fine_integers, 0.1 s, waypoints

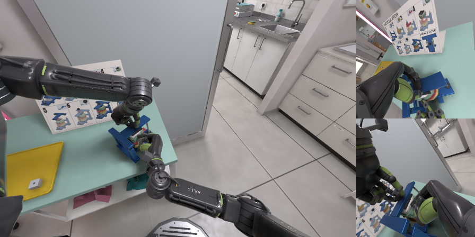R 431 186 103, 52 83 -20, 85 -53 0, 0, tips 21 44 81, 18 41 121, 6 44 74, -10 40 66, -22 39 60. L 460 219 147, -1 -1 -100, -39 -92 2, 20, tips 15 -27 124, 24 -61 125, 6 -63 125, -10 -41 63, -21 -39 57. Base. Camera 102 6 568, 69 4 -73, 7 -100 0
43076,18566,10289,-17906,-9973,-14601,0,2100,4431,8055,1849,4132,12097,640,4360,7422,-1009,4007,6639,-2222,3864,5955,45952,21867,14722,30613,-6300,-82,2004,1520,-2680,12388,2443,-6089,12539,589,-6278,12450,-963,-4060,6301,-2071,-3869,5699,0,0,0

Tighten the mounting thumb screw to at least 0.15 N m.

43183,18552,10171,-17860,-9955,-14661,0,2096,4442,8061,1760,4161,12126,640,4333,7500,-998,3995,6704,-2175,3893,6018,45876,21793,14609,28379,-13155,-24,529,1672,-4527,11841,2227,-5060,12250,588,-5493,12169,-965,-4065,6069,-1995,-3970,5445,-5,0,-7
